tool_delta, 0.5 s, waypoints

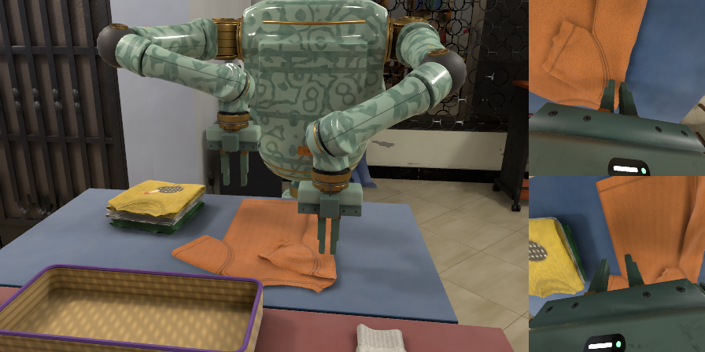R -65 335 958, 0 100 0, 99 -1 -15, 28. L 117 397 759, 0 100 0, 99 0 -14, 9. Base. Camera 437, 0 32 95, 100 0 0

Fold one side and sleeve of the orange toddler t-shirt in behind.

R492497501500500500500 L538500499500500500501 B500500500
